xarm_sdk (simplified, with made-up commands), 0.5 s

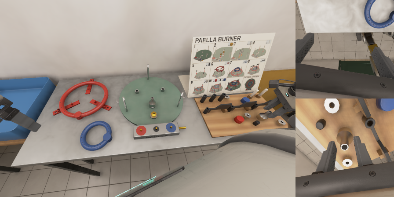R 150 -630 917, 0 1 -100, 81 -59 -1, 33. L 367 254 1066, 0 0 -100, -50 -87 0, 110. Base. Head -22 52. Camera 110 -28 1340, 58 -23 -78, -37 -93 0
right.set_servo_cartesian([149.8, -629.8, 917.4, -179.5, -0.2, 54.1])
right.set_gripper_position(258)
left.set_servo_cartesian([366.5, 254.3, 1065.8, -179.9, 0.0, -30.1])
left.set_gripper_position(850)
base.move(0.0, 0.0, 0.0)
head.move(-21.9, 51.5)

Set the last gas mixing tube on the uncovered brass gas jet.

right.set_servo_cartesian([149.8, -629.8, 910.9, -179.6, -0.1, 54.0])
left.set_servo_cartesian([366.2, 254.5, 1065.7, -179.9, -0.1, -30.1])
